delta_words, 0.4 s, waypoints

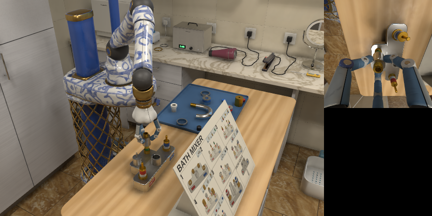R -74 695 931, 0 100 1, 50 1 -87, 27, tips 0 -22 145, 20 11 145, -18 10 145. Base. Camera 810, -1 52 86, 100 2 0

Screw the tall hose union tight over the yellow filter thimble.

R down 10 close 15t500520490i474485483m526487484 B500500500
